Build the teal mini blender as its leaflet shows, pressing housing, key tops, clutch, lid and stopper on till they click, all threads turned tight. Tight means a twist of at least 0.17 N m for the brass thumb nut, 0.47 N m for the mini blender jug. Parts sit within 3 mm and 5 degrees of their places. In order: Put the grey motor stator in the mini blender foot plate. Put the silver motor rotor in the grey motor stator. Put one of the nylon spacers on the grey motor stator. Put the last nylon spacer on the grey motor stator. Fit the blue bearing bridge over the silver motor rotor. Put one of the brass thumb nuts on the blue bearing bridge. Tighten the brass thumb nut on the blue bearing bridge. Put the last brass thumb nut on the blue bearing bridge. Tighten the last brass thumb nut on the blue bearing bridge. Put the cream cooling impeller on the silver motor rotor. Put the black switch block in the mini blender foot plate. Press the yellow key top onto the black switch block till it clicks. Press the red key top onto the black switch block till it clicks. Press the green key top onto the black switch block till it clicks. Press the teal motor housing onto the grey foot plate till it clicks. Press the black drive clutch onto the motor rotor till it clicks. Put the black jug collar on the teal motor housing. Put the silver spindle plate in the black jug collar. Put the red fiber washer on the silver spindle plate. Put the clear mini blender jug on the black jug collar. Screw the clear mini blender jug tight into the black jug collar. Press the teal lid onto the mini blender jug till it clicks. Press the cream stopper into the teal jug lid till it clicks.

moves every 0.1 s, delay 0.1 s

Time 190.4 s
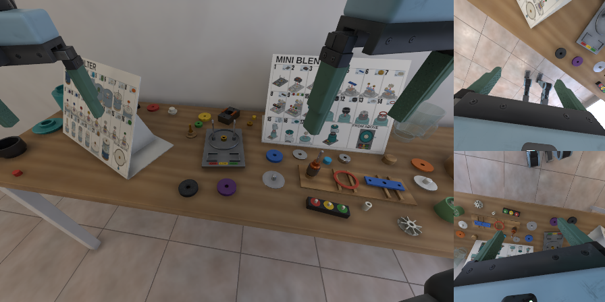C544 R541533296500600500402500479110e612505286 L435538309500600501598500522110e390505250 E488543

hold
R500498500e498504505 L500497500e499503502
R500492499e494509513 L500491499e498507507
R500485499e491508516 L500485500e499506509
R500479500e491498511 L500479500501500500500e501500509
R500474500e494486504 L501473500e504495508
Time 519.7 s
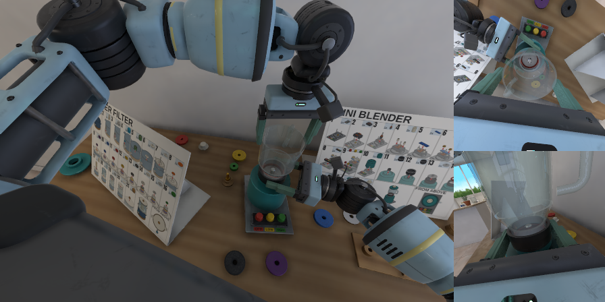C548 R532605324406500535535500594079e610593234 L534573325501600501402501519101e457523321 E522548

L500500500500556501500
L499500500500557501500e501504501
L499500500500557501500
L500500500501556501500
L500501500501556501500
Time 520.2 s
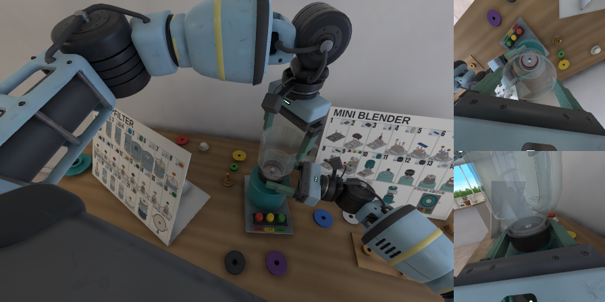C548 R532606324406500535535499594079e610593234 L534575325501600500467500594101e457527322 E522548

L500500500501557501500
L500500501501556500500
L500500501501556500500
L500500500501556500500
L500500500501557500500e501499500
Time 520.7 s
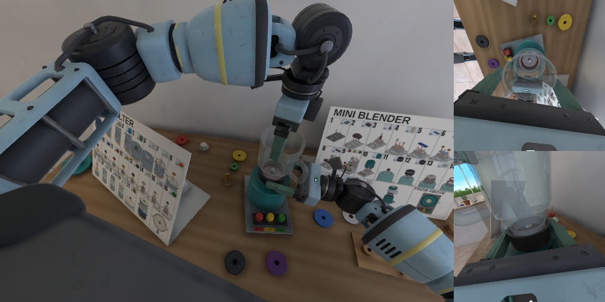C548 R532606324407500536536499593079e610593234 L534575325500600500565500576101e458530322 E522548

L501500500501557500500
L501500500501556499500
L501500500500556499500
L500500500500557499500
L500500500500557499500
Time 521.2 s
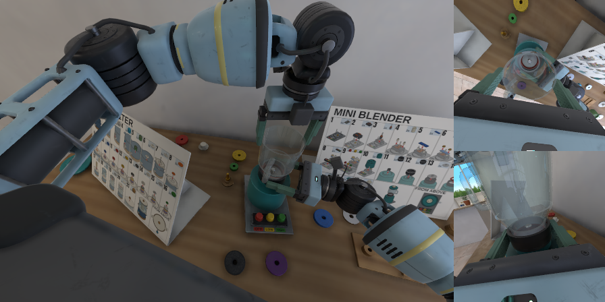C548 R532606324407500535535500593079e610593234 L534574325500600501598500482101e458531322 E522548

L501500500500556500500
L501500500500556500500
L500500500500556500500
L500500500500557500500
L500500500500544500500
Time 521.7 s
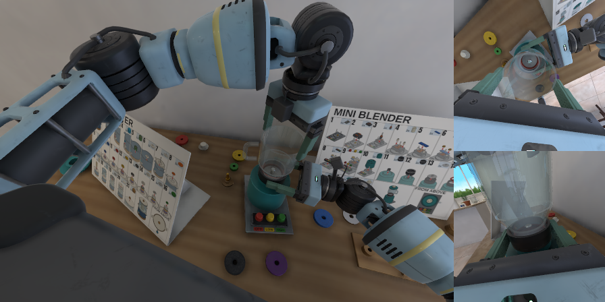C548 R532606324407500536536500593079e610593234 L534574325501600501534501406101e458533323 E522548

L500500500500522500500
hold
hold
L500500500500500500510
hold
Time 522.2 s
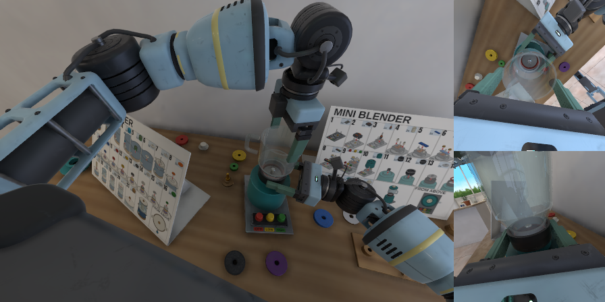C548 R532606324407500535535500593079e610593234 L534574325501600501516501401101e458534323 E522548

hold
hold
L500500500500496500500
L500500500500477500500e501494499
L500500500500457500500
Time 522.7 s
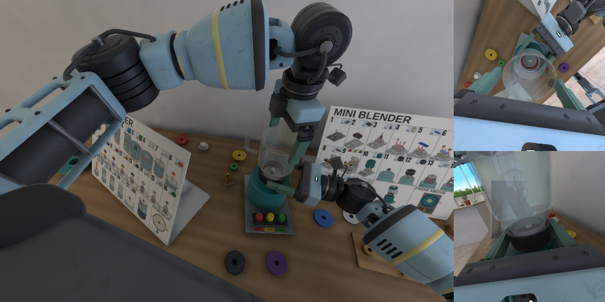C548 R532606324406500535535500594079e610593234 L534575325501600501529501404110e458534323 E522548

L500500500500448500500
L500501500499446500500
L500499500500446499500
L500500500500445500500
L500500500500445500500
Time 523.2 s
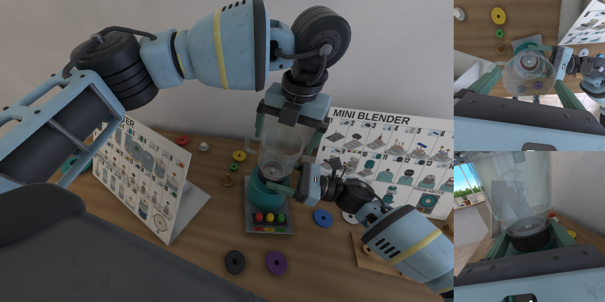C548 R532607325406500535535500594079e610593235 L534575326500600501596500472110e458533323 E522548

L500500500500446500500e498495500
L500500500500446499500
L499500500500445500500
L500497500500445499500
L500501500500446500500
